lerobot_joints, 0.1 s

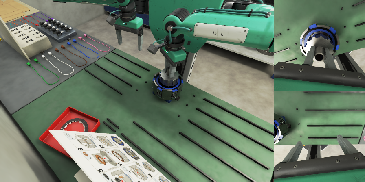R joints 109 44 -84 136 -67 93 -87, 356 -145 1028, -1 0 -100, 1 -100 0, 97. L joints 110 31 -97 128 106 -83 56, 394 71 979, 1 1 -100, -64 -77 -1, 26. Torso joints 552. Base. Camera 877 215 1418, -56 -36 -75, -51 86 -3
{"right_j1.pos": 108.5, "right_j2.pos": 43.9, "right_j3.pos": -84.2, "right_j4.pos": 136.0, "right_j5.pos": -67.2, "right_j6.pos": 93.4, "right_j7.pos": -87.0, "right_grip.pos": 89, "left_j1.pos": 110.3, "left_j2.pos": 30.6, "left_j3.pos": -96.8, "left_j4.pos": 128.0, "left_j5.pos": 105.5, "left_j6.pos": -83.0, "left_j7.pos": 55.6, "left_grip.pos": 23, "t1.pos": 551.5, "forward.pos": 0.0, "left.pos": 0.0, "turn_left.pos": 0.0}

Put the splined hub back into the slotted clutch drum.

{"right_j1.pos": 108.5, "right_j2.pos": 43.9, "right_j3.pos": -84.2, "right_j4.pos": 136.0, "right_j5.pos": -67.2, "right_j6.pos": 93.4, "right_j7.pos": -87.0, "right_grip.pos": 89, "left_j1.pos": 110.1, "left_j2.pos": 30.6, "left_j3.pos": -96.8, "left_j4.pos": 128.1, "left_j5.pos": 105.3, "left_j6.pos": -82.9, "left_j7.pos": 55.7, "left_grip.pos": 0, "t1.pos": 551.8, "forward.pos": 0.1, "left.pos": -0.1, "turn_left.pos": 0.0}
